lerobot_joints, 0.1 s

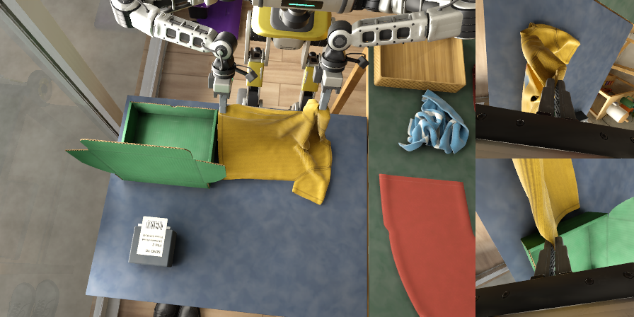R joints 103 64 -101 142 65 -80 -9, 380 -205 163, 49 0 -87, 87 0 49, 4. L joints 131 33 -109 132 -91 74 9, 375 90 240, 50 0 -87, 87 1 50, 4. Torso joints 380. Base. Camera 863 -106 1220, -29 -3 -96, -10 100 0
{"right_j1.pos": 103.1, "right_j2.pos": 64.0, "right_j3.pos": -101.2, "right_j4.pos": 142.0, "right_j5.pos": 64.9, "right_j6.pos": -80.1, "right_j7.pos": -9.2, "right_grip.pos": 3, "left_j1.pos": 131.2, "left_j2.pos": 32.6, "left_j3.pos": -109.1, "left_j4.pos": 132.4, "left_j5.pos": -91.4, "left_j6.pos": 74.0, "left_j7.pos": 8.8, "left_grip.pos": 4, "t1.pos": 380.0, "forward.pos": 0.0, "left.pos": 0.0, "turn_left.pos": 0.0}

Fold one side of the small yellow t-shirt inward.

{"right_j1.pos": 104.3, "right_j2.pos": 63.7, "right_j3.pos": -102.5, "right_j4.pos": 141.6, "right_j5.pos": 68.1, "right_j6.pos": -79.7, "right_j7.pos": -9.6, "right_grip.pos": 1, "left_j1.pos": 130.6, "left_j2.pos": 32.9, "left_j3.pos": -108.9, "left_j4.pos": 132.5, "left_j5.pos": -89.9, "left_j6.pos": 73.8, "left_j7.pos": 7.8, "left_grip.pos": 1, "t1.pos": 379.6, "forward.pos": 0.1, "left.pos": 0.0, "turn_left.pos": 0.0}
